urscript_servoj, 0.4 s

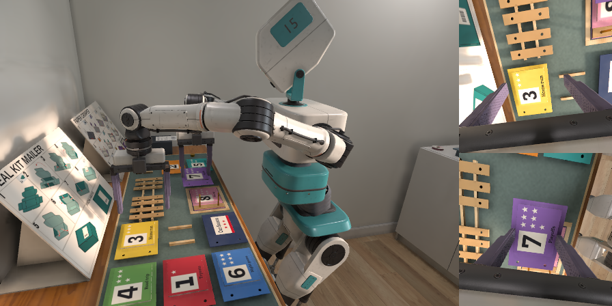R joints 96 17 -81 97 -83 100 -11, 418 -25 90, 0 -1 -100, -100 -3 0, 84. L joints 114 20 -120 61 -60 84 124, 586 186 91, 0 0 -100, -100 -3 0, 117. Torso joints 306. Base. Camera 503 885 505, -21 -91 -35, -98 21 3
servoj([1.6769, 0.2957, -1.4198, 1.6883, -1.4509, 1.7429, -0.1893]) # right
rq_move(88) # right
servoj([1.9938, 0.3570, -2.1027, 1.0652, -1.0431, 1.4601, 2.1686]) # left
rq_move(22) # left
set_torso([0.306])
set_base([0.000, 0.000, 0.0000])

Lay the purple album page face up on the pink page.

servoj([1.6947, 0.2053, -1.4297, 1.7128, -1.4245, 1.7164, -0.0718]) # right
rq_move(99) # right
servoj([1.9951, 0.3574, -2.1021, 1.0650, -1.0426, 1.4610, 2.1684]) # left
set_base([0.000, 0.000, -0.0002])
